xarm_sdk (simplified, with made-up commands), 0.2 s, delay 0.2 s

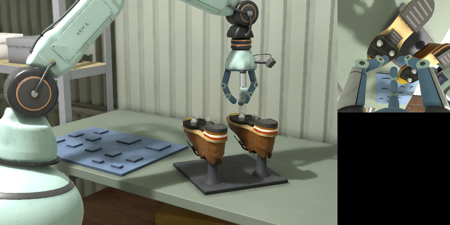R 488 -288 997, 0 0 -100, -93 37 0, 22, tips 0 -21 145, 16 9 145, -16 9 145. Base. Camera -780 -982 1295, 78 59 -23, 60 -80 -1
arm.set_servo_cartesian([487.8, -288.5, 996.9, -179.9, -0.2, -111.7])
arm.set_gripper_position(134)
arm.move_thumb(0.0, -21.2, 145.3)
arm.move_index(15.6, 9.2, 144.5)
arm.move_middle(-15.7, 9.4, 144.5)
base.move(0.0, 0.0, 0.0)

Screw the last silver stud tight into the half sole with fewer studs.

arm.set_servo_cartesian([470.6, -279.2, 1030.6, -180.0, -0.3, -111.6])
arm.set_gripper_position(191)
arm.move_thumb(0.0, -24.4, 146.5)
arm.move_index(20.5, 12.0, 146.3)
arm.move_middle(-20.4, 12.3, 146.3)
